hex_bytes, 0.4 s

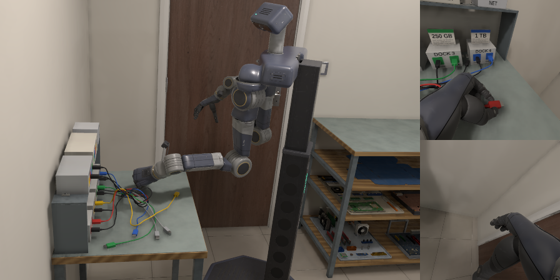R 33 700 2129, 0 100 0, -95 0 30, 96, tips 15 -12 123, 21 106 124, 4 106 125, -13 107 122, -28 104 102. L -218 810 1582, -9 75 66, 99 0 14, 4, tips 15 -34 125, 15 -60 126, 7 -45 63, -10 -43 56, -22 -41 51. Base. Camera 834, 3 36 93, 100 -8 0

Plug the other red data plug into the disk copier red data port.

8007FB7FE8008008000008008008008008008008008008008008008008008008008A67DC5CCA6D829564FFF800800800800800800800800800800800800800800800800800800
